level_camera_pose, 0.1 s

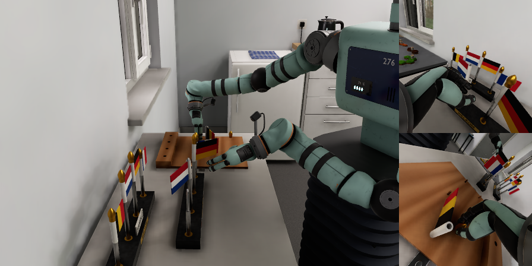R -11 567 1312, 0 100 1, -1 1 -100, 9, tips 13 27 105, 21 48 106, 5 50 105. L 33 435 839, -68 53 50, 59 0 80, 13, tips 13 -27 104, 18 -52 105, 4 -52 105. Base. Camera 589, 0 38 92, 100 1 0
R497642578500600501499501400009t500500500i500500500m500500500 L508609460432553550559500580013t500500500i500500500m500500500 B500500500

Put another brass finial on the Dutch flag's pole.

R497638578500600501499501400000t501511497i498493498m500496498 L508609460432553550559500580014
